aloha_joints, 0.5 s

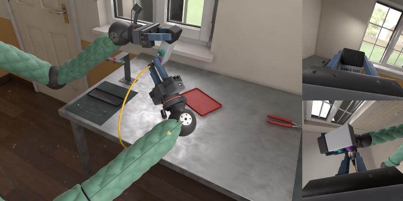R joints 44 12 -34 74 -26 75 32, 847 49 1202, -30 76 57, -55 35 -76, 20. L joints 38 23 -24 108 -138 30 5, 911 86 1290, 78 -60 17, -62 -79 7, 60. Torso joints 792. Camera 732 -644 1578, 12 79 -60, 99 -15 0
[0.656, 0.398, -0.418, 1.890, -2.417, 0.515, 0.093, 0.54, 0.768, 0.203, -0.587, 1.295, -0.452, 1.305, 0.554, 0.18, 0.792]

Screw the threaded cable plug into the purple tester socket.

[0.656, 0.396, -0.416, 1.891, -2.419, 0.517, 0.095, 0.45, 0.809, 0.261, -0.631, 1.330, -0.549, 1.275, 0.540, 0.28, 0.793]
